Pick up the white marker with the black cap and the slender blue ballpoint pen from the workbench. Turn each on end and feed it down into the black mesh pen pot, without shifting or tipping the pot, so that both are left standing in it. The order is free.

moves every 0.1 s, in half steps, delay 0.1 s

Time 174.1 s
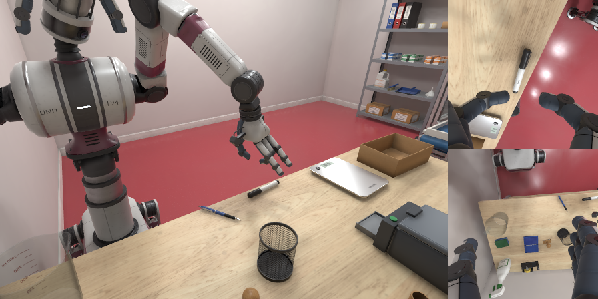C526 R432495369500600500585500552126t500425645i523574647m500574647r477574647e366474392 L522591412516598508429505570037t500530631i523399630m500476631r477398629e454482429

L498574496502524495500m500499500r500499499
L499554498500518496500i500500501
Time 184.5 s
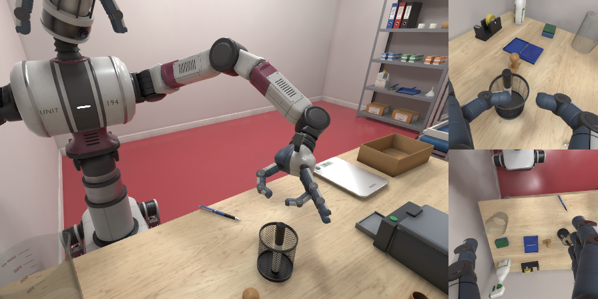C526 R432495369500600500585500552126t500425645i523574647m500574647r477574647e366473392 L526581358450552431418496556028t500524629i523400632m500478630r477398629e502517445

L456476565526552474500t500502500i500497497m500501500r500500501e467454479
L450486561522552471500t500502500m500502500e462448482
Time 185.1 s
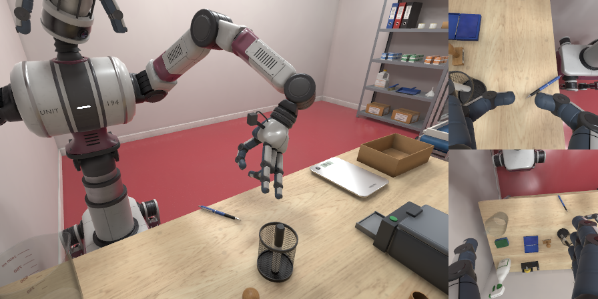C526 R432494369500600500585500552126t500425645i523574647m500574647r477574647e366474392 L509577378446581475458500591024t500524628i523402633m500482630r477400632e490499442

L423530549509556461500
L423542544504556459500t500499500r500496496
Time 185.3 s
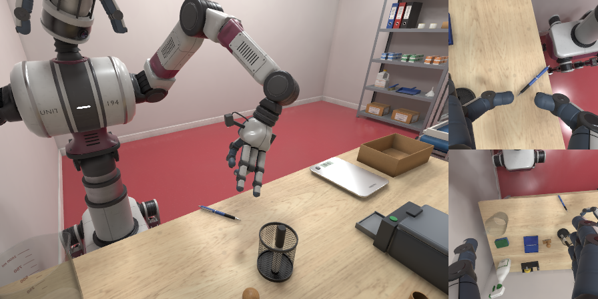C526 R432495369500600500585500552126t500425645i523574647m500574647r477574647e366474392 L502580384454588488477501597025t500523629i523402633m500480630r477401632e483491442

L425554539499558459500r500496496
L432570534496558460500
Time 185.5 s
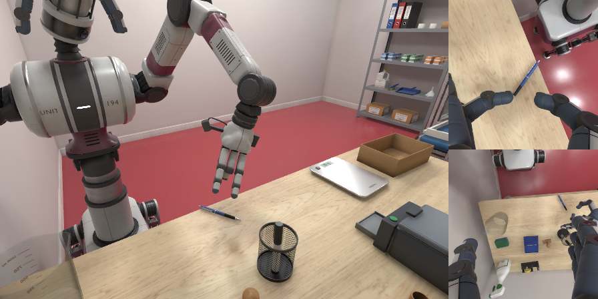C526 R432495369500600500585500552126t500425645i523574647m500574647r477574647e366474392 L494585389467594497497502600025t500523629i523402633m500480631r477401632e475485441

L444582527492556462500i500496496
L460584518489550465500
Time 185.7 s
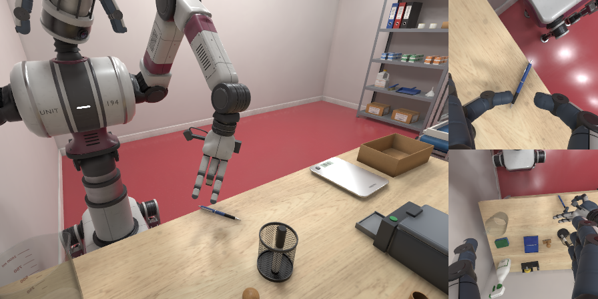C526 R432495369500600500585500552126t500425645i523574647m500574647r477574647e366474392 L487593392480598501518503598025t500522629i523402633m500480631r477401632e468481439

L475574509488540472500
L488556503490528482500i500494494
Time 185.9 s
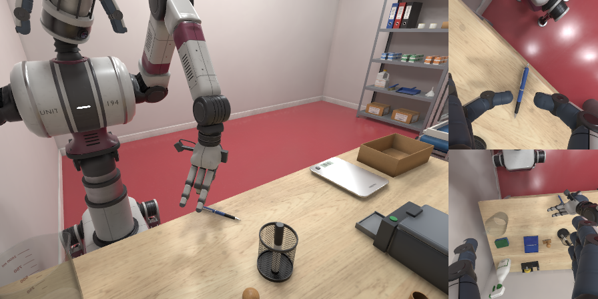C526 R432495369500600500585500552126t500425645i523574647m500574647r477574647e366474392 L484602394492600499536503593025t500522629i523402633m500479631r477401632e463481436

L496538502493516490500
L500518500
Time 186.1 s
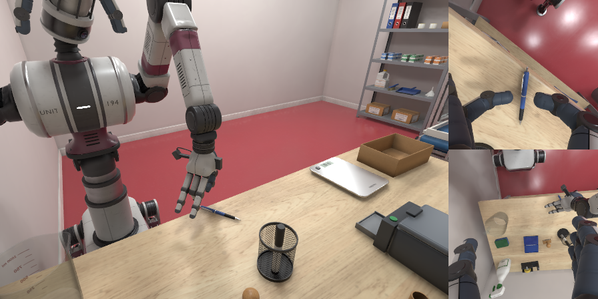C526 R432495369500600500585500552126t500425645i523574647m500574647r477574647e366474392 L483607394497600497544504590025t500522629i523402633m500479631r477401632e462482434

L500504500499502498500i500496496
hold
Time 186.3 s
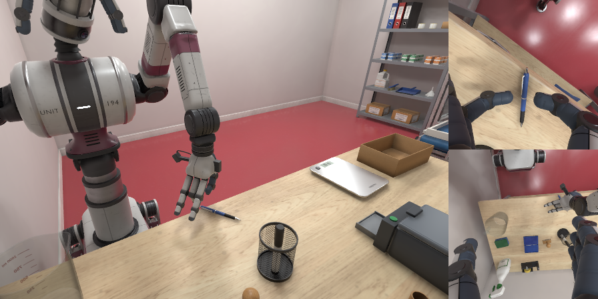C526 R432495369500600500585500552126t500425645i523574647m500574647r477574647e366474392 L483609394499600496545504589025t500522629i523401632m500479631r477401632e462483433

hold
L500500500
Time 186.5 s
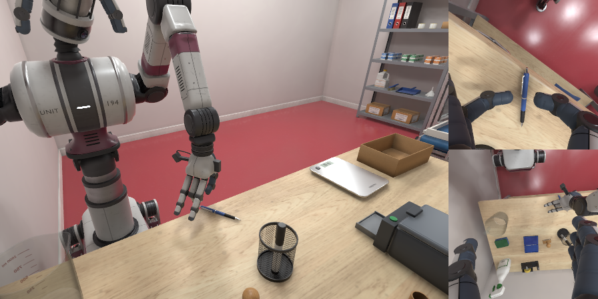C526 R432495369500600500585500552126t500425645i523574647m500574647r477574647e366474392 L483608394499600496546504589025t500522629i523401633m500479631r477401632e462483432

hold
Li500496496
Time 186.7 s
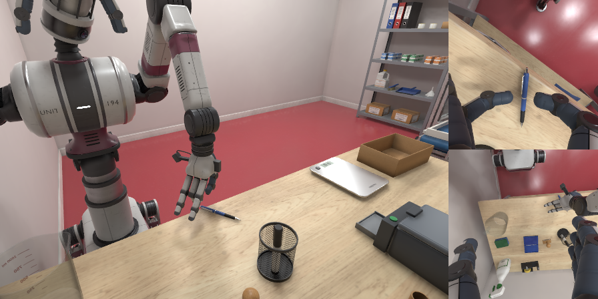C526 R432495369500600500585500552126t500425645i523574647m500574647r477574647e366474392 L483609394499600496546504589025t500522629i523402633m500479631r477401632e462483432

hold
hold
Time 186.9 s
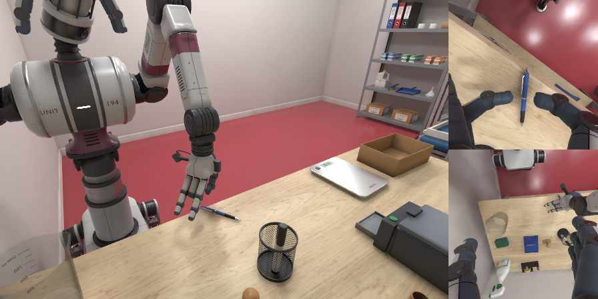C526 R432495369500600500585500552126t500425645i523574647m500574647r477574647e366474392 L483608394499600496546504589025t500522629i523402633m500479631r477401632e462483432

hold
Li500496496
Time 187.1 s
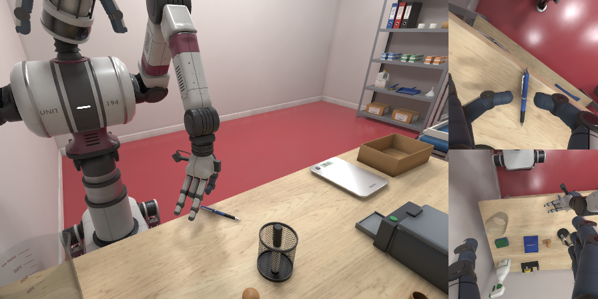C526 R432495369500600500585500552126t500425645i523574647m500574647r477574647e366474392 L483608394499600496546504589025t500522629i523402633m500479631r477401632e462483432

hold
hold
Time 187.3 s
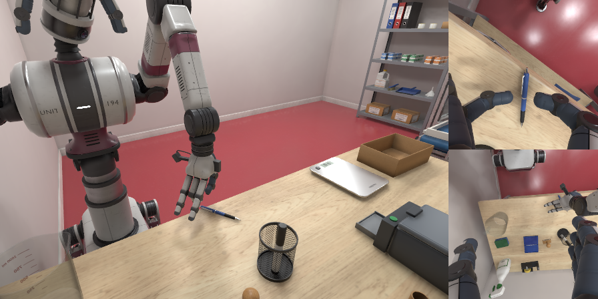C526 R432495369500600500585500552126t500425645i523574647m500574647r477574647e366474392 L483608394499600496546504589025t500522629i523402633m500479631r477401632e462483432

hold
Li500496496
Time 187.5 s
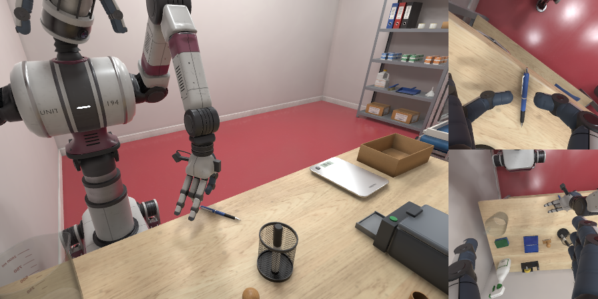C526 R432495369500600500585500552126t500425645i523574647m500574647r477574647e366474392 L483608394499600496546504589025t500522629i523402633m500479631r477401632e462483432

hold
hold
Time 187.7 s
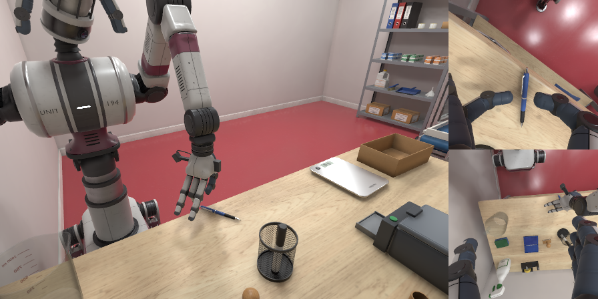C526 R432495369500600500585500552126t500425645i523574647m500574647r477574647e366474392 L483608394499600496546504589025t500522629i523402633m500479631r477401632e462483432

hold
Li500496496
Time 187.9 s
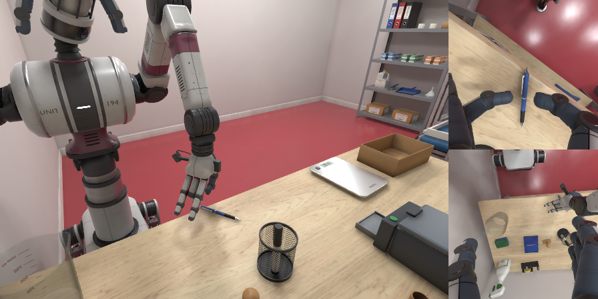C526 R432495369500600500585500552126t500425645i523574647m500574647r477574647e366474392 L483608394499600496546504589025t500522629i523402633m500479631r477401632e462483432

hold
hold
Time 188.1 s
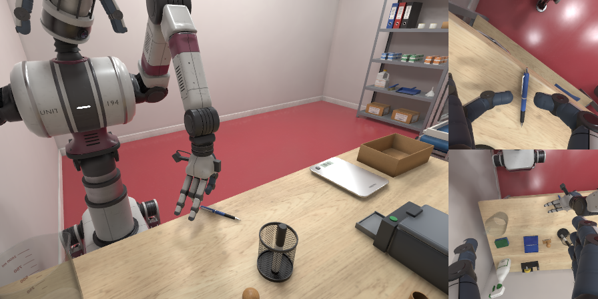C526 R432495369500600500585500552126t500425645i523574647m500574647r477574647e366474392 L483608394499600496546504589025t500522629i523402634m500479631r477401632e462483432

hold
hold
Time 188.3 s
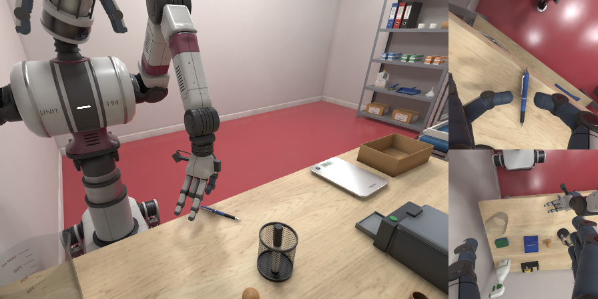C526 R432495369500600500585500552126t500425645i523574647m500574647r477574647e366474392 L483608394499600496546504589025t500522629i523403634m500479631r477401632e462483432

Li500496496
hold
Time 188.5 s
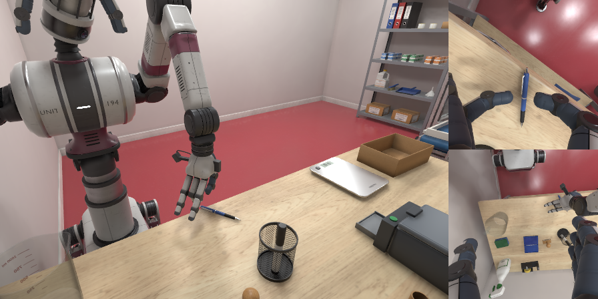C526 R432495369500600500585500552126t500425645i523574647m500574647r477574647e366474392 L483608394499600496546504589025t500522629i523403634m500479631r477401632e462483432

hold
hold
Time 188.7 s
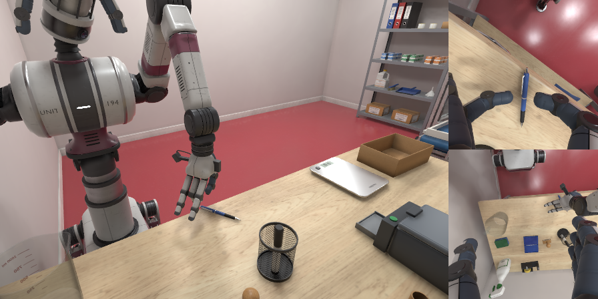C526 R432495369500600500585500552126t500425645i523574647m500574647r477574647e366474392 L483608394499600496546504589025t500522629i523403634m500479631r477401632e462483432

Li500496497
hold
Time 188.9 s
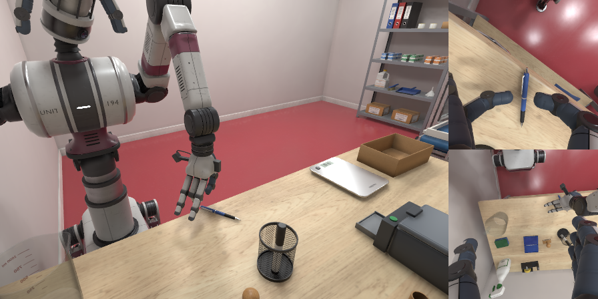C526 R432495369500600500585500552126t500425645i523574647m500574647r477574647e366474392 L483608394499600496546504589025t500522629i523403634m500479631r477401632e462483432

hold
Li500496496
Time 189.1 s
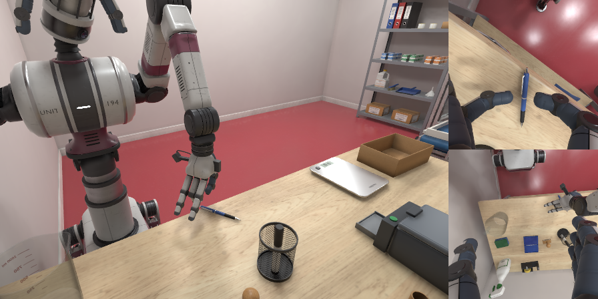C526 R432495369500600500585500552126t500425645i523574647m500574647r477574647e366474392 L483608394499600496546504589025t500522629i523401633m500479631r477401632e462483432

hold
Li500496497
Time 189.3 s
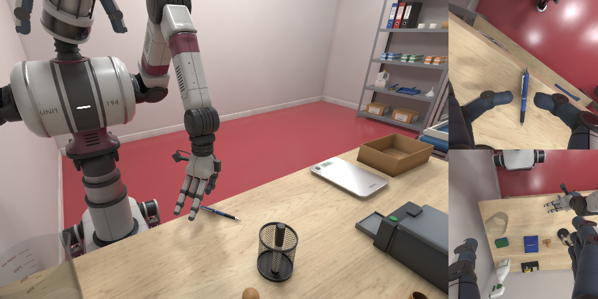C526 R432495369500600500585500552126t500425645i523574647m500574647r477574647e366474392 L483608394499600496546504589025t500522629i523400632m500479631r477401632e462483432

hold
hold
